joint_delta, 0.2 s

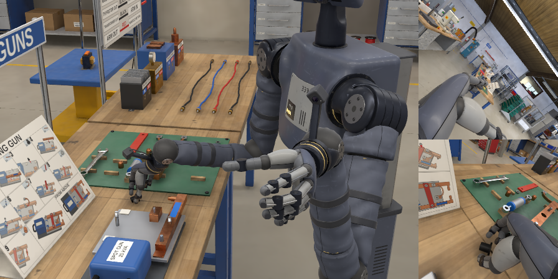R joints 0 13 -3 108 -24 -91 94, 473 -363 17, 31 2 -95, 6 -100 0, 22, tips 15 21 124, 15 73 125, 6 44 75, -10 40 66, -21 39 60. L joints 20 21 31 141 -6 -74 94, 462 489 501, 100 7 4, 8 -99 -11, 96, tips 15 12 123, 21 -106 124, 4 -106 125, -13 -107 122, -28 -104 102. Torso joints 774. Base. Camera 737 1124 872, -30 -86 -41, -95 33 -1

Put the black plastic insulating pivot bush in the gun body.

R500498499488497510505499t500500500i500500500m500500500r500500500l500500500 B500500500
